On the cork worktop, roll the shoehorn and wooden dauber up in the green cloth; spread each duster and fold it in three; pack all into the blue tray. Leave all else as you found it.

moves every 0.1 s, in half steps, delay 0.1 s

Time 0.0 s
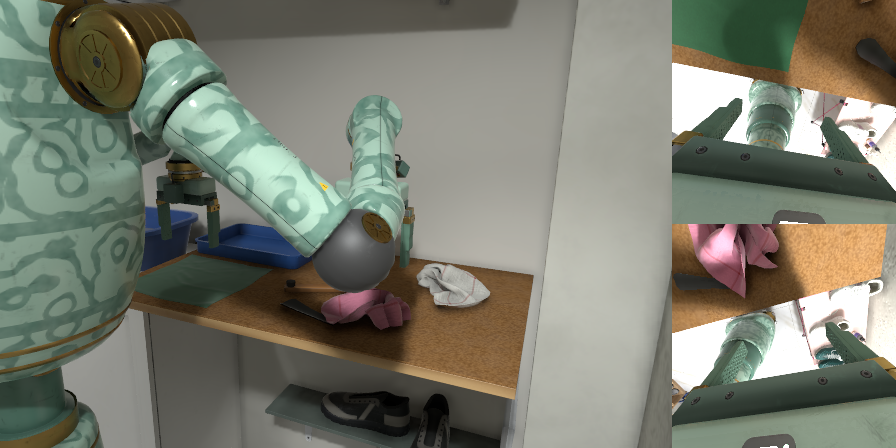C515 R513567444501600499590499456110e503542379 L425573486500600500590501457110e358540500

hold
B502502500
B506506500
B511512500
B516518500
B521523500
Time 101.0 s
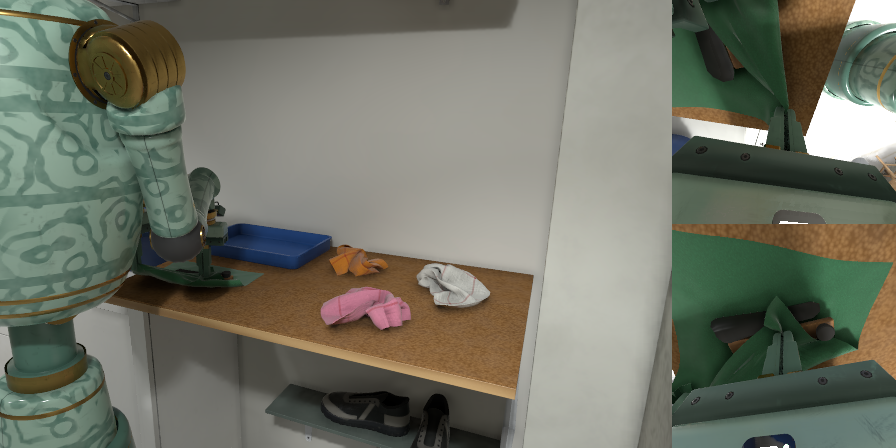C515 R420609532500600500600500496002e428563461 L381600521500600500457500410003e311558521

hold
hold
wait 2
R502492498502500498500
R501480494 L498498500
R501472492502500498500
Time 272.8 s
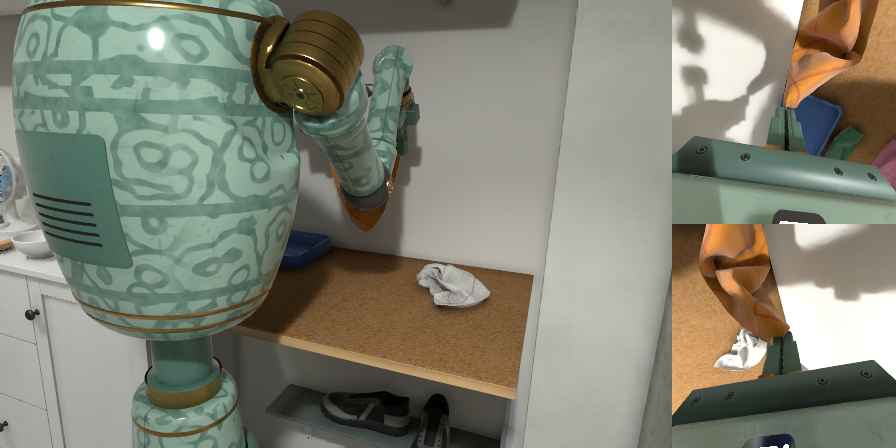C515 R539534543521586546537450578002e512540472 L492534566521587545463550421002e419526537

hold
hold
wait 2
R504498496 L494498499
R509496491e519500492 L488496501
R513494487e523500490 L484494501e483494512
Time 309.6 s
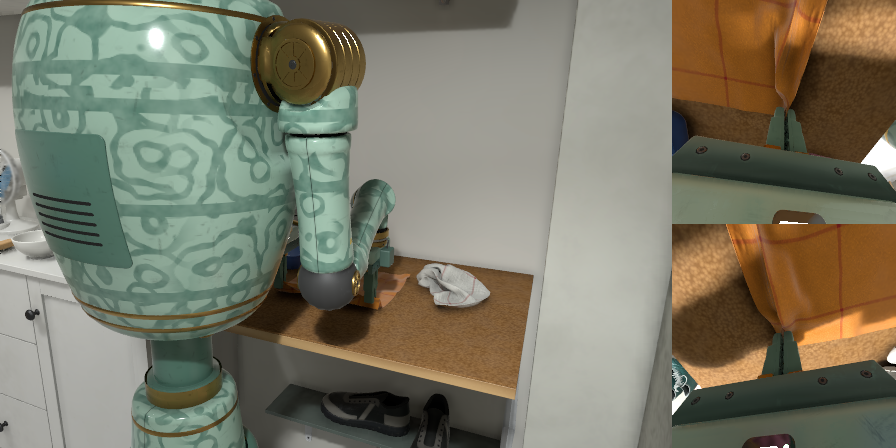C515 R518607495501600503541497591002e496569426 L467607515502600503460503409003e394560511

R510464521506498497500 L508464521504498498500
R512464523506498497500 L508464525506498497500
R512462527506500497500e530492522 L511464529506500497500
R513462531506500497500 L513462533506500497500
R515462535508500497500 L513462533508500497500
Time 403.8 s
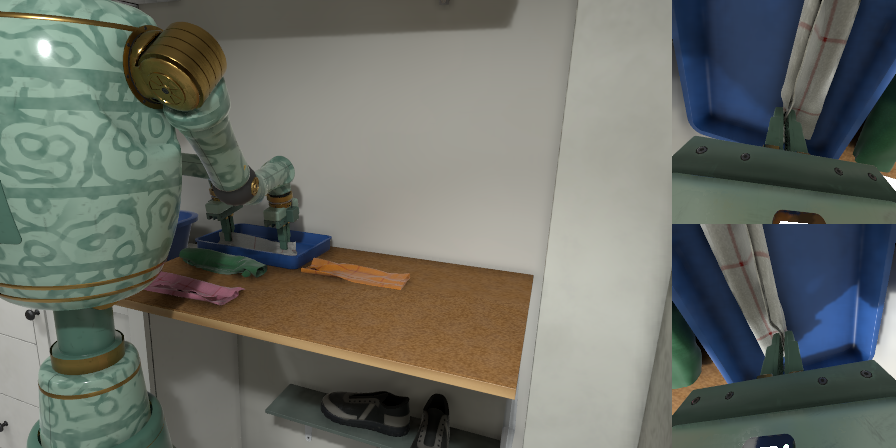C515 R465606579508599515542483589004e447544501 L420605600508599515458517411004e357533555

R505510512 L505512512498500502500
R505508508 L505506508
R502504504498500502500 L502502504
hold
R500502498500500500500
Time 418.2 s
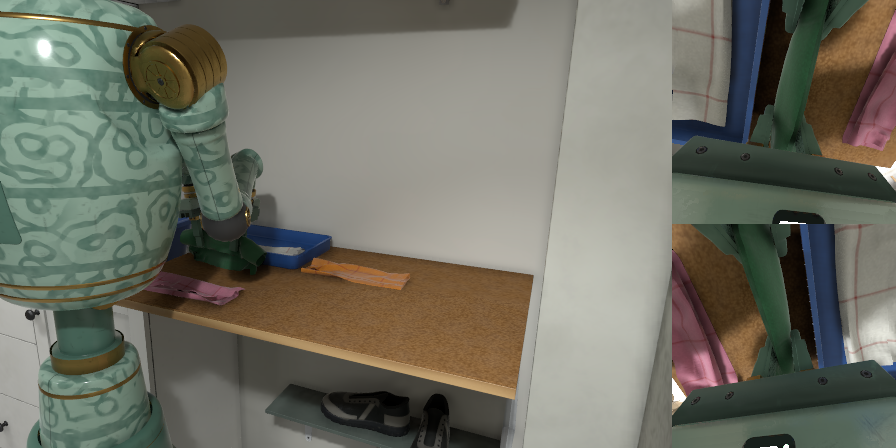C515 R435598556488599506542500591020e445559482 L411598568513599494458500409028e333540556

R507458509504500498500 L505458508506502497500
R509458511506500497500 L507458511506500497500
R509462515508502497500 L509462515506500497500
R514470525510502495500e511490513 L514470525510500495500
R521476536513500493500 L519476534514500495500
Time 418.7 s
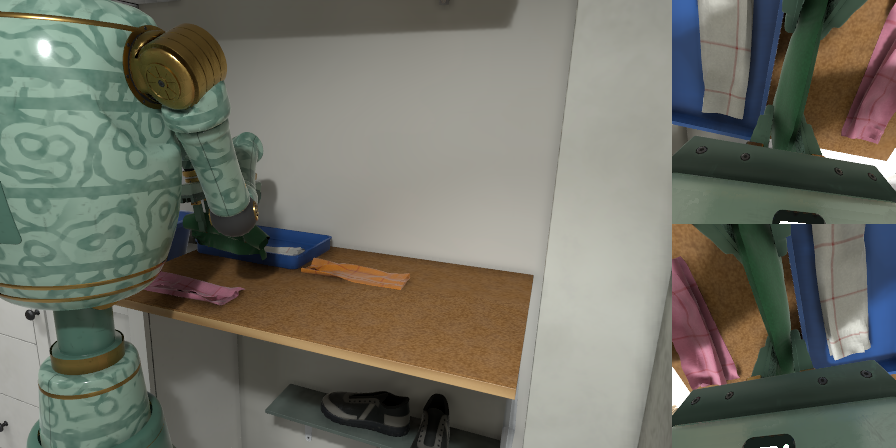C515 R437588559490599511542494590020e449557485 L413588570516599500458507410028e333535559

R528480548515500493500 L526480548515500493500
R533480561519500492500 L533482559517500490500
R536486565521500490500e486486521 L536488565519500490500
R534492563521502490500e488488519 L534494563521500490500
R533500559521502490500e485490515 L533502559521500490500
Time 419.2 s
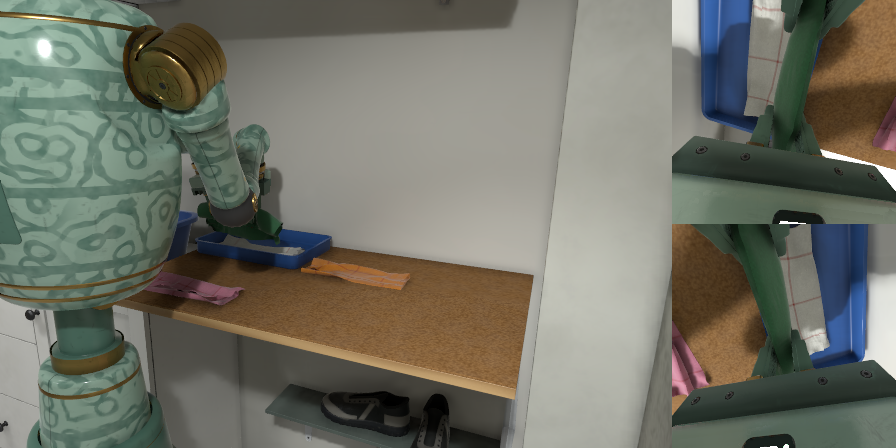C515 R445583573497596526541477588020e447553490 L420583584523596514459523412028e338533560

R531510560519502490500e483490514 L531510560519500492500
R531518558519500490500e485488513 L531518558519500492500
R529522556519500492500e487490513 L529524556519500490500
R524524548519502492500e491492511 L526526548517500490500
R520524542517502492500 L522528542515500493500
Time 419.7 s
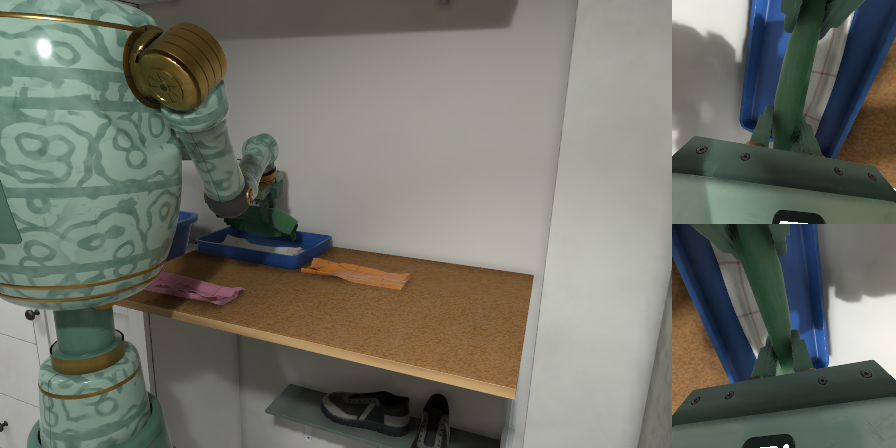C515 R453587589504591542538459583020e444550495 L429586600530590531461542418028e344534559

R517524535515502493500 L517528535513500493500
R515528529514502495500 L515530529514500495500
R512528525514500495500 L512532525512500495500
R510528523512500495500 L510532523512500495500
R510526521512502495500 L510530521510500495500
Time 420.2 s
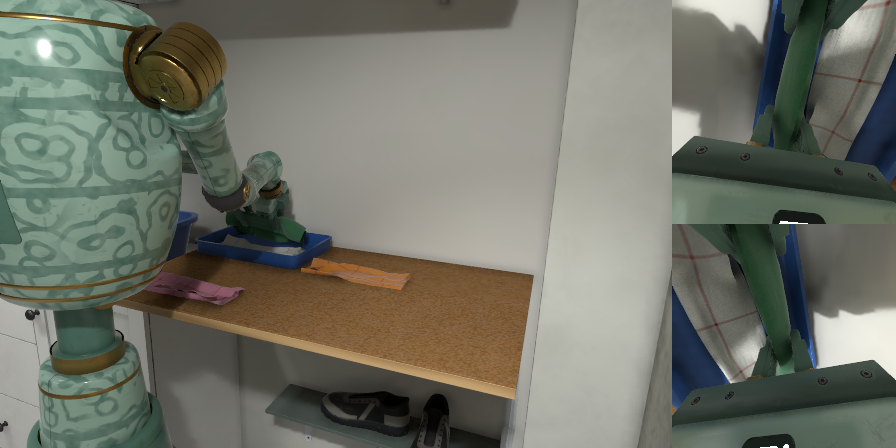C515 R458595599510584554535447577020e442548498 L433594610535584542464554424028e350535556

R510522519510502495500 L510526517508500495500
R510520517508500497500 L509524515508500497500
R507520515506500497500 L507522515506500497500
R507518515506500497500 L507520513504500498500
R507516515506502499500 L507518513504500498500
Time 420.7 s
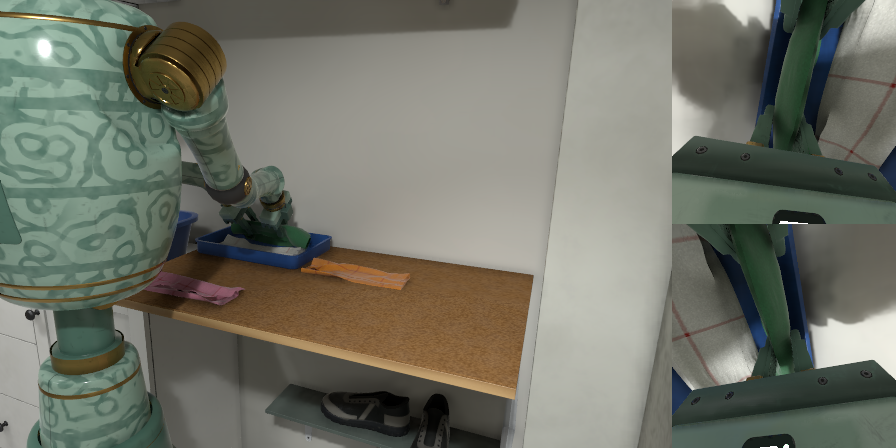C515 R461601604513579560533440573020e443544501 L436601616538579548467561428028e356536553

R505514514506502499500 L505516514506500499500
R505512512 L505514510504500500500
R505510508504500498500 L505512506502500500500
R503506506 L503508506502500500500
R500502504 L500504502
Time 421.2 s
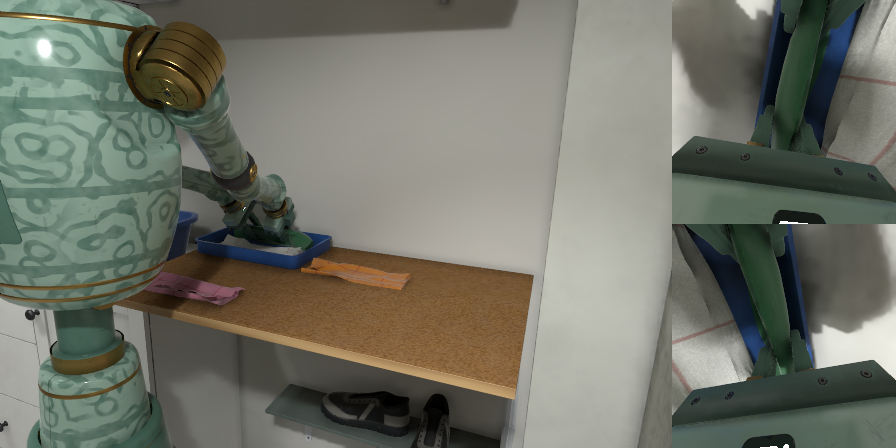C515 R462606607514577563532436570020e445538506 L438605619540576551468564430027e362535551

R500500502502500500497 L500500500500500500497
R500498500502500500496 L500500498
R500498498500502502508
hold
hold
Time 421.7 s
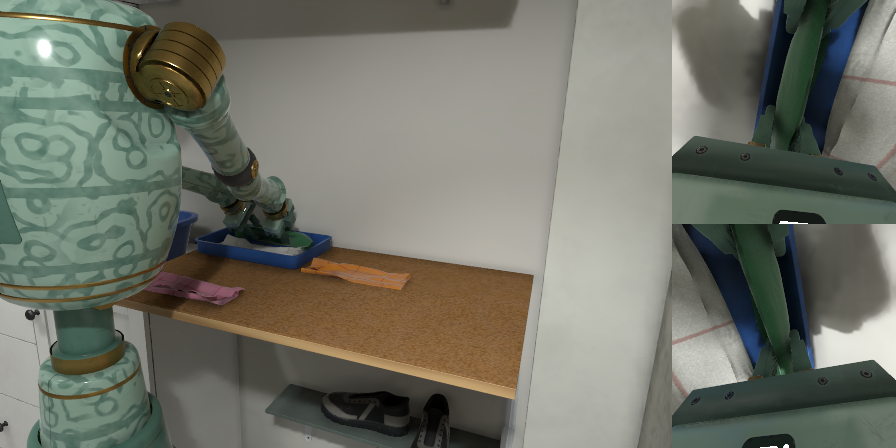C515 R462606608515576563532436570018e446537507 L438606620540576552468565431025e364535550

R500498500502500500500
hold
hold
hold
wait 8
R498496500500500500518 L500498498500500500515
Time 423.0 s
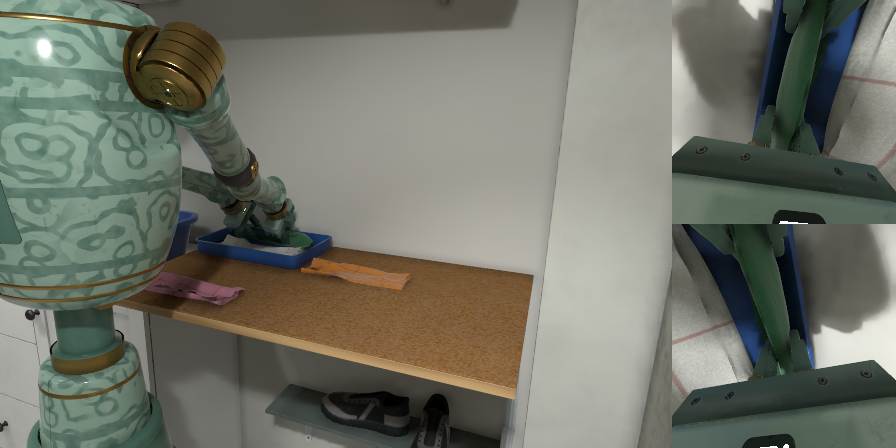C515 R462606608515576563532436570018e446537507 L438606620540576552468565431025e364535550

hold
R500496500
L498498498
hold
hold
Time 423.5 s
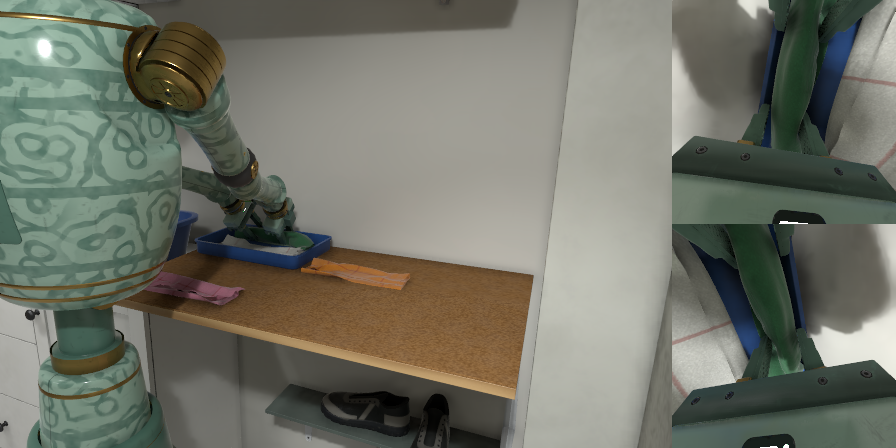C515 R463606608515576563532436570036e446537507 L438605619540576552468565431040e363535550

hold
R498496496500500500512 L500496498500500500508
R495492494 L497492494
R495490490 L495488490
R495488488 L495488488
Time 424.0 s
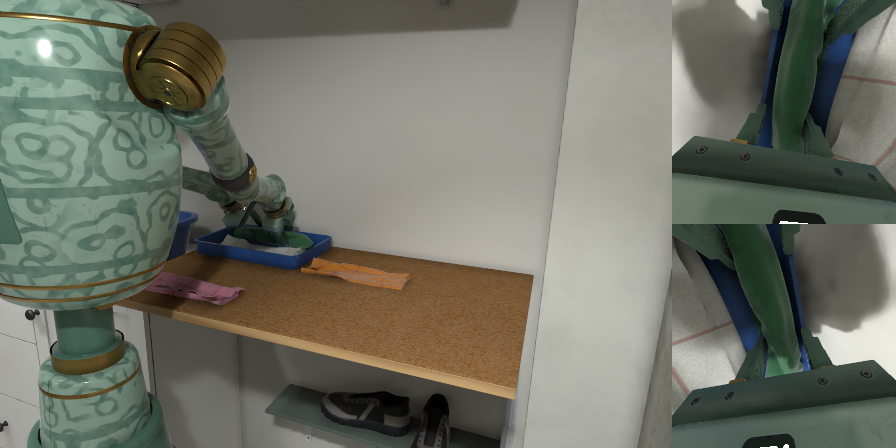C515 R462605607515576563532436570048e445539505 L437605618540576552468564430048e361536551

R495486486 L495486488
R493484487 L495484488
R493484485 L493482487
R493480485 L490478483
R490470479496500502500e498524478 L490470479496502502500
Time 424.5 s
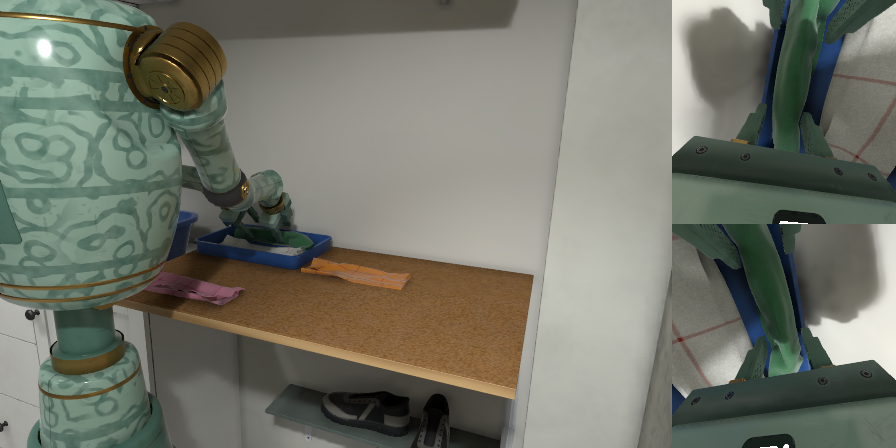C515 R460601604515576563532436570048e442546499 L436601615540576552468564430048e354538553

R486462473492500505500e500520478 L488462475492502503500
R485458469489500507500 L485456469488500505500
R485456465487500507500 L483456465485500507500
R492464458482502504500 L479462466485498511500
R502470452478504500500 L473470466485496515500
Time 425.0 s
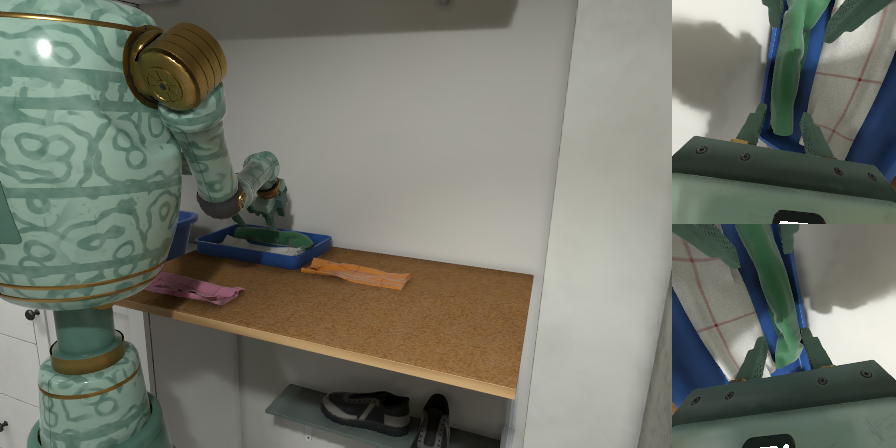C515 R457590596511582556535444575048e441551494 L432590607536582544465556425048e346537556

R511476443476506498500 L469474465486494519500
R519480438474506498500 L463478465486494523500
R521484444476506498500e534502495 L465484471488494521500
R518486456480506498500 L474486478489494517500
R512494475 L487492487
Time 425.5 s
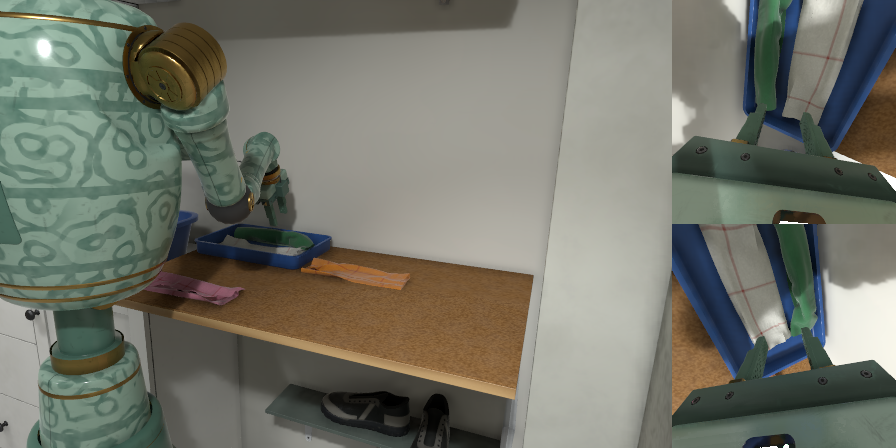C515 R460585581515592537539460583048e446553492 L423585599519591536461541417048e344535558

R505498492
L498500498498500502500
hold
hold
B499500500
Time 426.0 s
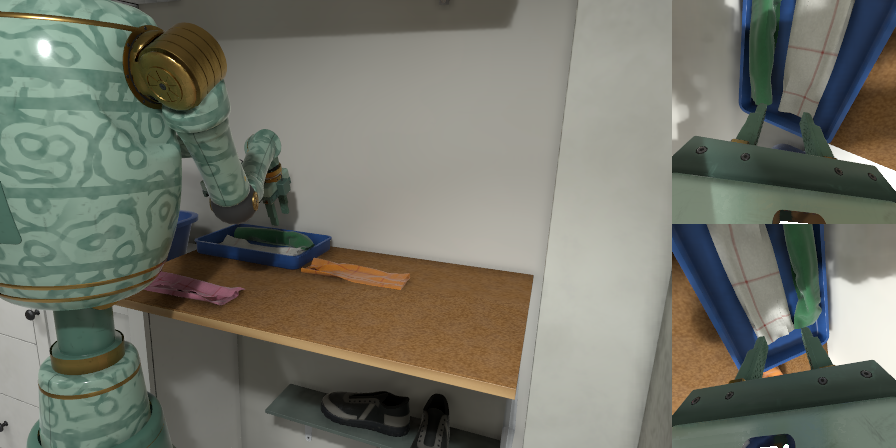C515 R461584579516593534539462584048e448553491 L422584598516593534460537416048e344535558

B490499500
B477499500
B466499500
B465499500
B475499500
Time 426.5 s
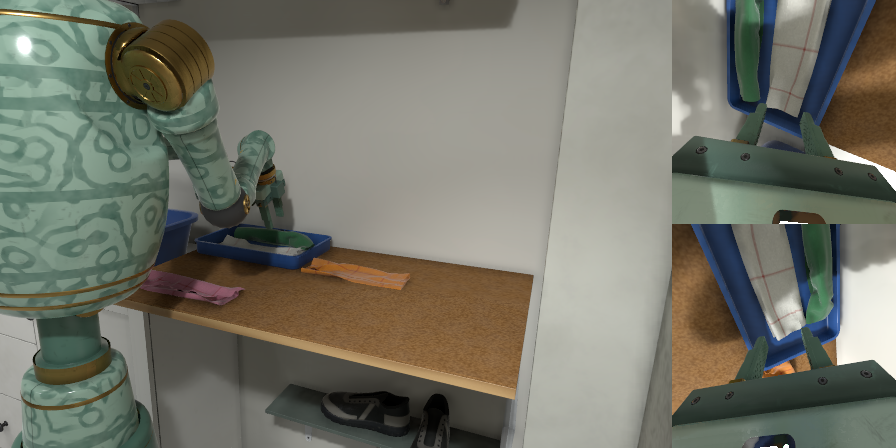C515 R457584569516593534539462584048e444553483 L418584588516593534460537416048e341534550

hold
R505506510498500500500
hold
hold
hold
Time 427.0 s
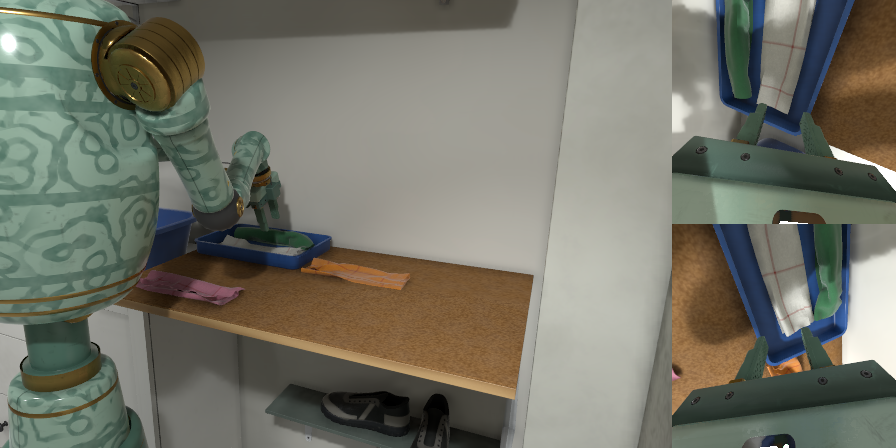C515 R456585566516593534539463584048e442553478 L416584585516593534460537416048e339535544

hold
hold
hold
hold
L500498498
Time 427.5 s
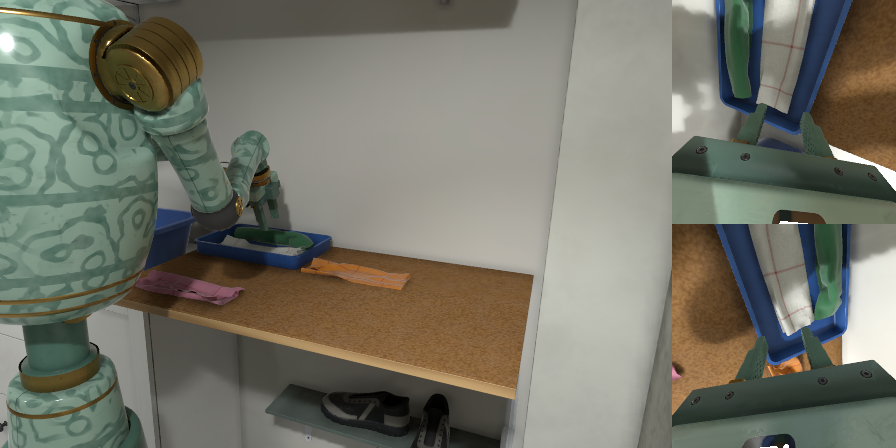C515 R456584566516593534539463584048e442553478 L416584584516593534460537416048e339535544

R497500490498500500500 L495500490498500500500
R489502471494500503500 L486502473494500503500
R480502450492500505500 L476502452492500505500
R474504434490500505500 L468502434490500505500
R469506422486500505500e518524458 L463504425486500505500
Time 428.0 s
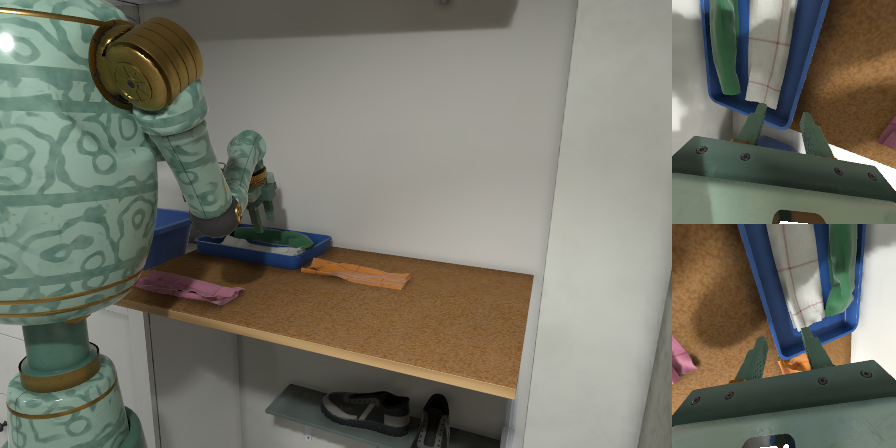C515 R453585558514594530540467585048e442555474 L413584577514594530460533415048e336536544

R467506417485500507500e528522457 L461506421485500507500
R467506417485500507500 L461506419485500507500
R467508415485500507500 L461506419487500507500
R467508415487500507500 L461508419487500507500
R467512419489500507500e530514455 L463512421489500507500
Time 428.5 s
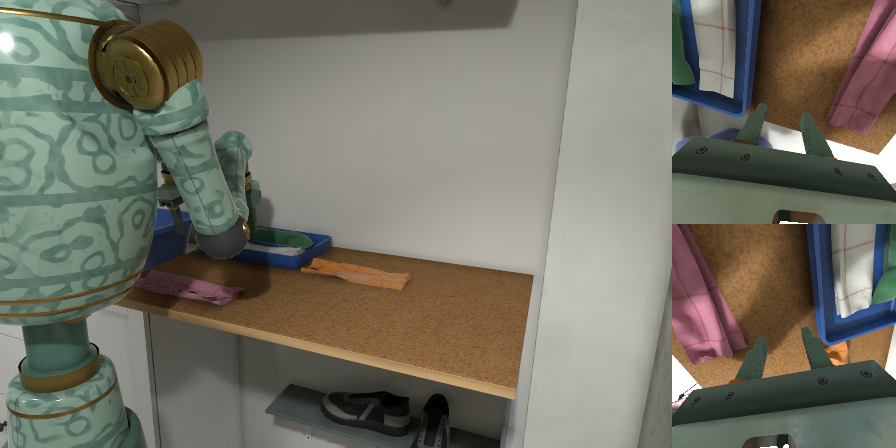C515 R444586536509598518542480589048e448561462 L402586556509598518458520411048e327539542

R467516421488500505500e528512453 L463516421488500505500
R467522419488500505500e518512450 L463522421488500505500
R467524419488500505500 L461524421490500505500
R467526421490500505500 L463526421490500505500
R470526430492500503500 L468524430492500505500
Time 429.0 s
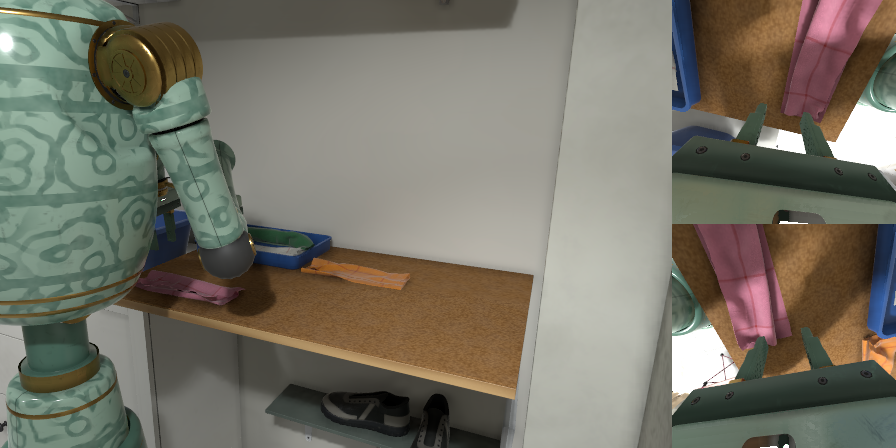C515 R435591515504599509542490590048e453565448 L392591535505599509458510410048e319543539

R477522444492500503500 L475520446494500505500
R485514461494500503500 L483514461494500503500
R492506481
L497502494
hold
